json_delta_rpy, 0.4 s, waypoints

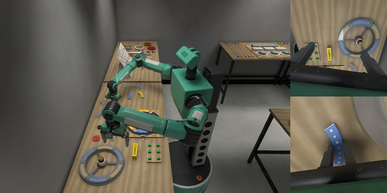R 627 -284 22, 0 -1 -100, 87 -49 1, 23. L 619 457 340, 0 0 -100, 93 -38 0, 110. Base. Camera 577 1145 1104, -13 -80 -58, -99 17 -1

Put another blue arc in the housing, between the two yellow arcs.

{"right": {"position": {"x": -2.4, "y": 3.5, "z": 29.7}, "rotation": {"roll": 0.0, "pitch": 0.1, "yaw": -0.3}, "grip": 0.00}, "left": {"position": {"x": 0.0, "y": -0.1, "z": 0.0}}, "base": {"forward": 0.0, "left": 0.1, "turn_left": 0.0}}
